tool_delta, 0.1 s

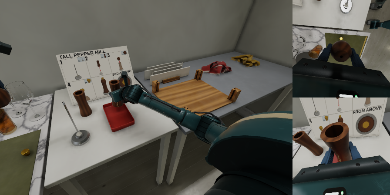R -162 391 562, -55 44 70, 78 0 62, 45. L -449 233 308, 0 100 -1, 31 -1 -95, 57. Base. Camera 510, 0 60 80, 100 0 0

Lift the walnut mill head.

R482487488500500500490 L500500500500500500490 B500500500
